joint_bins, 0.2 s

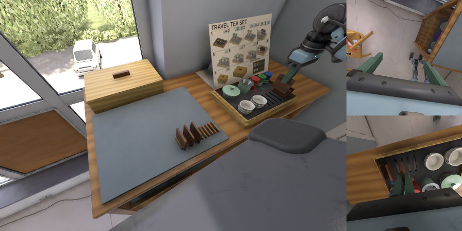R joints 120 98 -80 87 -91 101 -7, 345 -670 130, -2 0 -100, 6 100 0, 5. L joints 9 126 37 101 125 -94 30, 445 380 293, 0 0 -100, 0 -100 0, 110. Torso joints 365. Base. Head -30 51. Camera 195 -38 441, 55 -32 -78, -50 -87 0

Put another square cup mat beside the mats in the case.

121 126 123 111 128 115 113 0 128 128 128 128 128 128 128 255 128 128 128 128 128 128
